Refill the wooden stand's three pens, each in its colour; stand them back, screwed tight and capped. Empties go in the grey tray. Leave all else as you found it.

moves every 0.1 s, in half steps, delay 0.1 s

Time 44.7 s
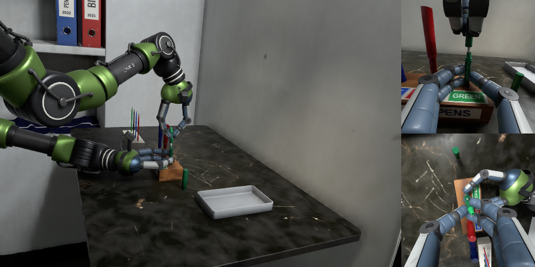C517 R486569471495600492408492463000t500493645i512511647m488503644e430535398 L486589469592500539539501408004t500509644i512488647m488488646e349557447

R498464501501522497500t500502499i500492496
R497450499501534497500i500493497m500502500
R498444501501542497500t500503499m500502501
R498448501499540498500i500494498
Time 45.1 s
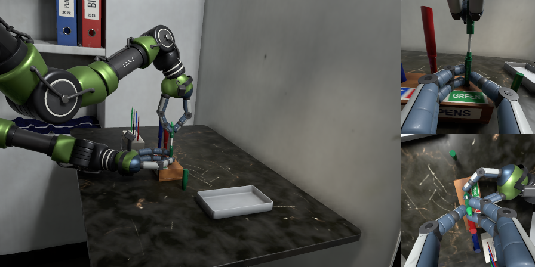C517 R486564472495600494404493474000t500491645i512510647m488504645e430534399 L486589469592500539539501408004t500509644i512488647m488488646e349557447

R500462500499530498500t500503499i500495498
hold
hold
hold
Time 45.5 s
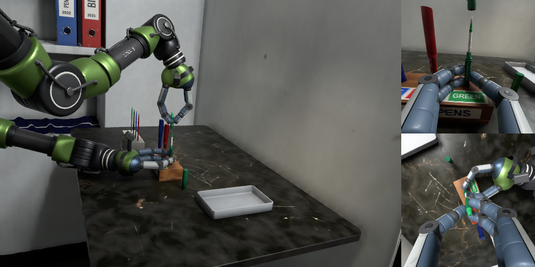C517 R486558472495600494401494489000t500491645i512510647m488505645e431531403 L486589469592500539539501408004t500509644i512488647m488488646e349557447

Rm500501500
hold
Lt500488495i500514494m500509497
Rm500499500 L496504501t500491496i500512495m500507498
Rt500504499i500494498m500499500 L496498501t500494498i500508497m500505499
Lt500498499i500503499m500502499
